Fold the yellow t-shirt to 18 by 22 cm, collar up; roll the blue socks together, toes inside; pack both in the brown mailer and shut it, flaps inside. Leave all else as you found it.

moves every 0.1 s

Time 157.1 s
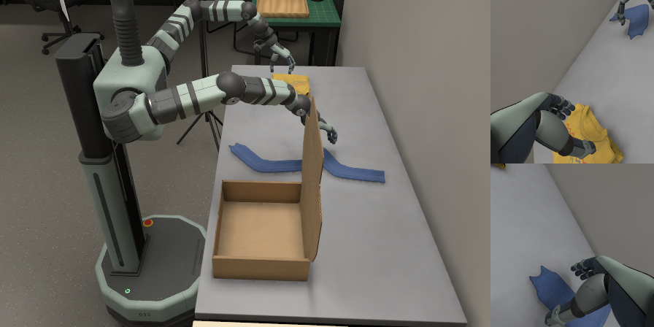C539 R567716551500600500594500534077t512495605i518585605m503585605r489585602e488639507 L539692646500600500401500515060t513497605i517424605m504424605r489424602e448638664

R500523499t500499500
R499520499
R499515499
R499508499
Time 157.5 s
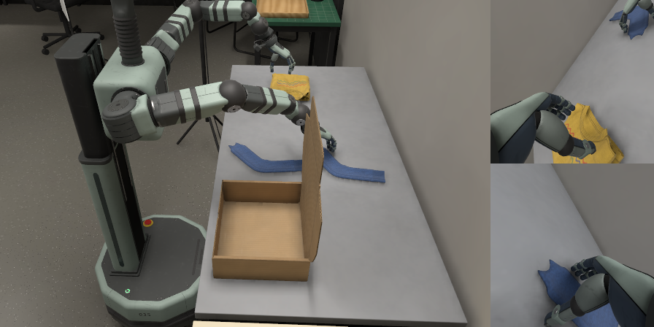C539 R567724551500600500594500535078t512494605i518585605m503584605r489585602e489646508 L539692646500600500401500515060t513497605i517424605m504424605r489424602e448638664

hold
hold
R498499499
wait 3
R498500499
hold
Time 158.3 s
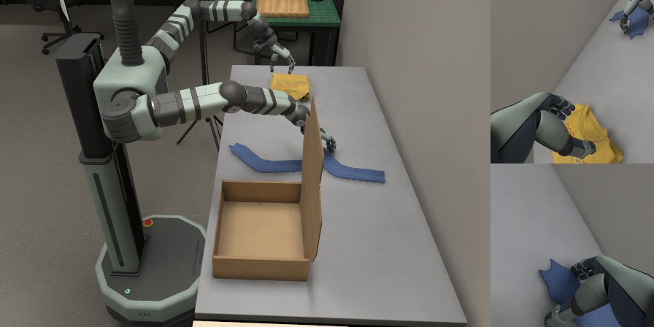C539 R567725551500600500594500535078t512494605i518585605m503584605r489585602e489646508 L539692646500600500401500515060t513497605i517424605m504424605r489424602e448638664

R498501499
hold
R499500499
R499500499t500502500i500498500r500497500
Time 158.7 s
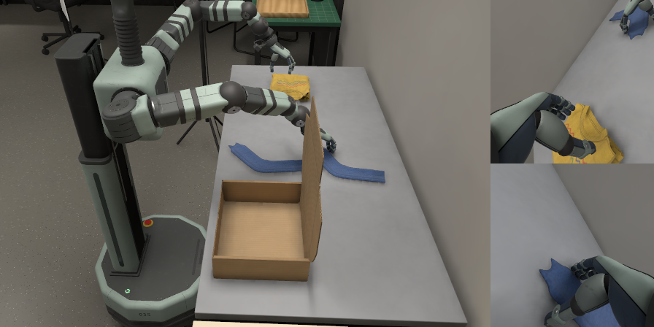C539 R567725551500600500594500535078t512494605i518585605m503584605r489585602e489647509 L539692646500600500401500515060t513497605i517424605m504424605r489424602e448638664

R498501499t500505501i500496501m500498500r500493500
Rt500501500i500498500r500499500
R499500499t500502500i500498500m500499500r500498500
Rt500506501i500496501m500498501r500497500
